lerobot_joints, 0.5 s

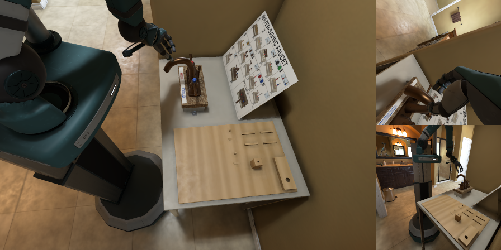R joints -72 34 140 -40 -44, 207 411 257, 48 13 -87, -26 96 0, 33, tips 15 23 124, 24 71 126, 6 71 125. Torso joints 891. Base. Camera 408 -139 772, -10 46 -88, 97 26 2
{"j1.pos": -71.9, "j2.pos": 34.1, "j3.pos": 140.3, "j4.pos": -40.3, "j5.pos": -43.5, "grip.pos": 35, "thumb_x.pos": 15.0, "thumb_y.pos": 22.5, "thumb_z.pos": 124.3, "index_x.pos": 23.9, "index_y.pos": 70.8, "index_z.pos": 125.5, "middle_x.pos": 6.4, "middle_y.pos": 71.1, "middle_z.pos": 125.4, "t1.pos": 891.1, "forward.pos": 0.0, "left.pos": 0.0, "turn_left.pos": 0.0}

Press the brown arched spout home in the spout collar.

{"j1.pos": -72.3, "j2.pos": 37.5, "j3.pos": 139.9, "j4.pos": -43.4, "j5.pos": -43.6, "grip.pos": 35, "thumb_x.pos": 15.2, "thumb_y.pos": 22.2, "thumb_z.pos": 124.3, "index_x.pos": 23.9, "index_y.pos": 70.8, "index_z.pos": 125.5, "middle_x.pos": 6.4, "middle_y.pos": 71.2, "middle_z.pos": 125.4, "t1.pos": 891.1, "forward.pos": 0.0, "left.pos": 0.0, "turn_left.pos": 0.0}
